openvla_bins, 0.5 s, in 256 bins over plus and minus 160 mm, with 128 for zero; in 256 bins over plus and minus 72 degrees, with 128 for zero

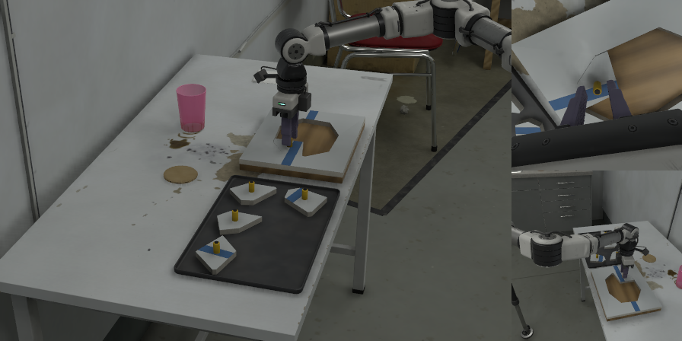R 79 -79 1990, 0 88 48, 39 -44 81, 32. Base. Camera 1701, 0 -87 -48

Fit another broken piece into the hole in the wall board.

110 128 88 128 92 108 73 128 128 128
